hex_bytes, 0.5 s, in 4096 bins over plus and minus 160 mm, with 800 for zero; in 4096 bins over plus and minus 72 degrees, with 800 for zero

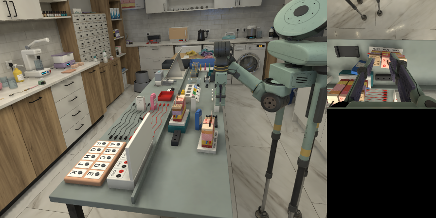R 252 403 1014, 0 100 0, -20 0 -98, 40. Base. Camera 631, -2 39 92, 100 6 0

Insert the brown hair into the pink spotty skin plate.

done
